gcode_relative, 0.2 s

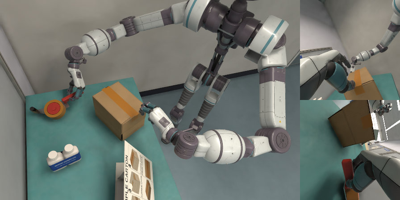R 692 -563 73, 58 -12 -80, 21 98 0, 16, tips 17 39 153, 30 75 154, 6 77 153. L 615 -66 275, -19 -65 -74, 0 75 -66, 39, tips 22 -35 153, 30 -108 155, 6 -80 155. Base. Camera 1120 206 1137, -54 -29 -79, -60 79 11

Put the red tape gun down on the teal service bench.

T1 G91 G1 X-6.7 Y1.1 Z-24.7 A0.0 B0.0 C0.0 S1.4
T1 M100 (thumb) -0.4 -1.2 1.1
T1 M100 (index) 0.1 0.2 1.0
T1 M100 (middle) -0.6 1.7 0.7
T2 G91 G1 X-0.3 Y0.6 Z-0.1 A0.0 B0.0 C0.0 S34.2
T2 M100 (index) 0.0 7.0 -0.5
